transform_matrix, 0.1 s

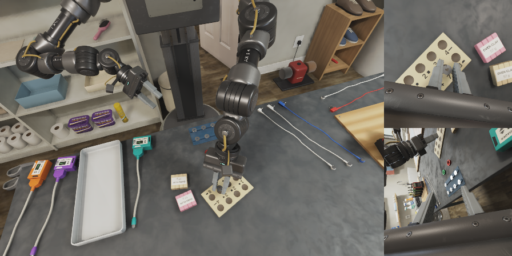R 438 -128 980, 59 64 -49, -8 -56 -83, 50. L 757 37 877, 41 -24 -88, -50 -86 0, 18. Camera 973 -19 1479, -61 1 -79, 14 99 -10
right matrix: 0.800 -0.083 0.595 0.438 -0.532 -0.557 0.638 -0.128 0.279 -0.826 -0.489 0.980; gripper: 0.050
left matrix: 0.764 -0.502 0.405 0.757 -0.443 -0.865 -0.236 0.037 0.469 0.000 -0.883 0.877; gripper: 0.018

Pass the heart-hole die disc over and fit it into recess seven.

right matrix: 0.801 -0.083 0.593 0.438 -0.531 -0.557 0.638 -0.128 0.277 -0.826 -0.491 0.980
left matrix: 0.764 -0.502 0.405 0.757 -0.443 -0.865 -0.236 0.038 0.469 0.000 -0.883 0.874; gripper: 0.016
